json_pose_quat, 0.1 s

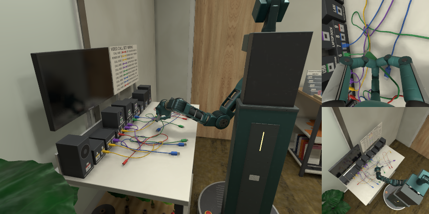R 26 545 63, 40 45 -80, -54 -59 -60, 1, tips 0 -5 134, 9 5 137, -9 5 137. Base. Camera -995 282 535, 91 22 -35, 23 -97 -1
{"arm": {"position": [0.026, 0.545, 0.063], "rotation": [0.296, -0.885, 0.341, -0.114], "gripper": 0.001, "thumb": [0.000, -0.005, 0.134], "index": [0.009, 0.005, 0.137], "middle": [-0.009, 0.005, 0.137]}, "base": [0.000, 0.000, 0.000]}

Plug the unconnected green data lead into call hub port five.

{"arm": {"position": [0.018, 0.573, 0.062], "rotation": [0.313, -0.917, 0.235, -0.076], "gripper": 0.000, "thumb": [0.000, 0.002, 0.127], "index": [-0.008, -0.005, 0.122], "middle": [0.008, -0.005, 0.122]}}
